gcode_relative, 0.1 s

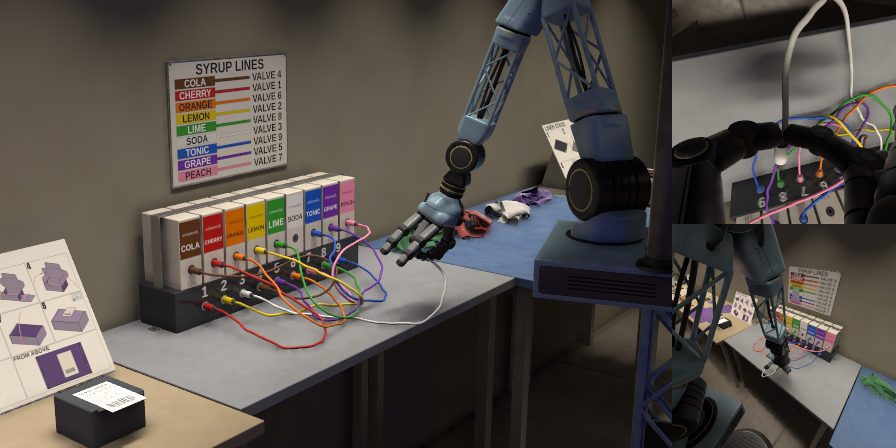R 494 -146 134, 33 5 -94, 46 86 21, 0, tips 0 -14 158, 30 115 165, 0 9 161, -30 114 165. Base. Camera -78 2043 781, 34 -91 -24, -94 -35 0

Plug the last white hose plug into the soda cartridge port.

G91 G1 X17.9 Y11.1 Z7.0 A0.0 B0.0 C2.8 S0.0
